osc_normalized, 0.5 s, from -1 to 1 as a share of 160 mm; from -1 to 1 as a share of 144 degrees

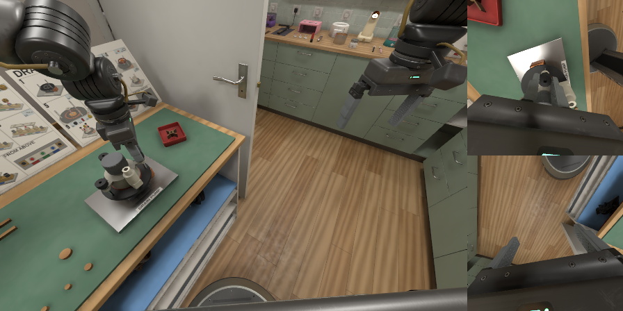R 425 -318 1125, 0 0 -100, 0 100 0, 110. L 475 242 1001, 0 0 -100, -92 -40 0, 23. Camera 129 -5 1359, 67 -4 -74, -6 -100 0

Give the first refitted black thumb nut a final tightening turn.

[0.000, 0.000, 0.000, 0.000, 0.000, 0.000, -1.00, -0.011, -0.006, 0.081, 0.000, 0.000, 0.000, 0.31]
